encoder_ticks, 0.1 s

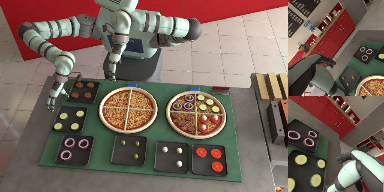R joints 114 71 -82 113 101 -104 123, 587 -195 123, 0 0 -100, 93 -37 0, 81, tips 13 -10 103, 18 89 104, 3 90 105. L joints 147 59 -83 95 132 -109 102, 534 77 341, 0 0 -100, -100 0 0, 81, tips 13 10 103, 18 -89 104, 3 -90 105. Torso joints 113. Base. Camera 1321 387 1140, -64 -16 -75, -23 97 -1
3348,2850,1118,3331,3198,869,3452,81,13,-10,103,18,89,104,3,90,105,3721,2724,1103,3123,3550,808,3208,81,13,10,103,18,-89,104,3,-90,105,113,0,0,2048

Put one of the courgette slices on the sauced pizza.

3329,2846,1114,3338,3172,882,3461,71,13,0,104,18,79,105,3,80,105,3721,2723,1103,3123,3550,807,3208,81,13,10,103,18,-89,104,3,-90,105,113,0,0,2048
